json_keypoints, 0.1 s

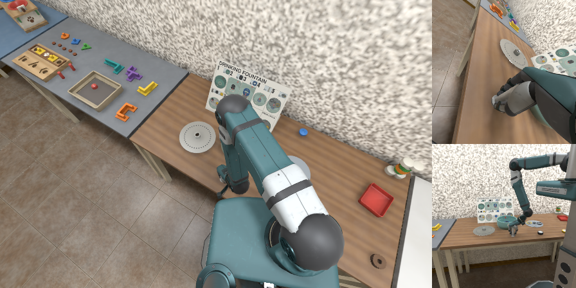R 343 200 22, 1 0 -100, 84 55 0, 9, tips 15 31 124, 21 57 126, 3 54 125. Base. Camera 4 183 1022, 46 7 -88, 15 -99 0
{"arm": {"points": [342.2, 200.4, 141.6, 330.6, 192.4, 21.5, 355.1, 208.3, 21.7], "thumb": [14.9, 31.2, 124.1], "index": [21.0, 57.3, 125.6], "middle": [3.5, 53.5, 124.7]}, "base": [0.0, 0.0, 0.000]}

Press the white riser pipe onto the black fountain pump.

{"arm": {"points": [342.4, 200.2, 147.5, 334.5, 195.1, 27.4, 351.2, 206.0, 27.5], "thumb": [16.6, 45.4, 120.1], "index": [20.1, 46.4, 121.6], "middle": [3.9, 48.9, 122.8]}, "base": [-0.1, 0.0, 0.000]}
